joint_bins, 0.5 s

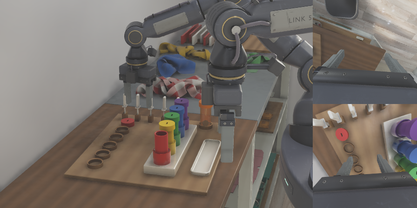R joints 7 47 3 63 -24 71 -63, 600 -289 136, 0 0 -100, -91 40 0, 65. L joints 10 -1 -3 91 -20 85 -12, 361 381 325, 0 0 -100, 0 100 0, 110. Torso joints 586. Base. Camera 415 1267 758, 8 -92 -37, -100 -7 -2

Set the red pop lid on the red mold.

156 180 132 49 127 144 68 151 128 128 128 128 128 128 128 255 128 128 128 128
